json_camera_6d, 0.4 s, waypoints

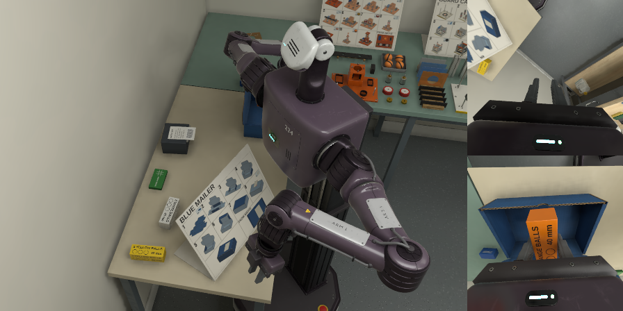R 174 -248 2113, -24 62 75, -10 75 -66, 41. L 62 329 1294, -21 72 66, 50 66 -56, 24. Base. Camera 2382, 0 -65 -76
{"right": {"position": [0.174, -0.248, 2.113], "rotation": [0.964, 0.237, 0.117, -0.105, 0.748, -0.656], "gripper": 0.041}, "left": {"position": [0.062, 0.329, 1.294], "rotation": [0.839, -0.212, 0.501, 0.501, 0.659, -0.560], "gripper": 0.024}, "base": [0.000, 0.000, 0.000]}

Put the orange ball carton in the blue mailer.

{"right": {"position": [0.171, -0.295, 2.167], "rotation": [0.958, 0.273, 0.085, -0.155, 0.747, -0.646], "gripper": 0.039}, "left": {"position": [0.062, 0.329, 1.294], "rotation": [0.838, -0.211, 0.502, 0.502, 0.659, -0.561], "gripper": 0.024}, "base": [0.000, 0.000, 0.000]}
